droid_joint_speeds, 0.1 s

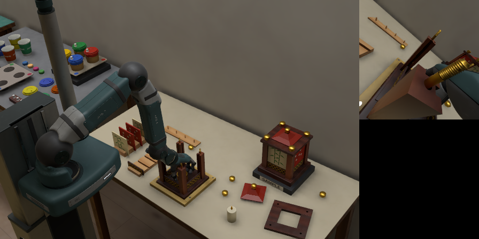R joints -76 61 115 -33 1, 160 481 50, -1 0 -100, 24 97 0, 58, tips 15 10 124, 24 83 126, 6 83 125. Torso joints 753. Base. Camera 1090 -585 1361, -53 61 -59, 79 61 -7

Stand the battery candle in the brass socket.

[0.00, -0.45, 0.25, 0.20, 0.00, 0.40, 0.000, 0.000, 0.000, 0.000, 0.000, 0.000, 0.000, 0.000, 0.000, -0.001, 0.000, 0.000, 0.00]
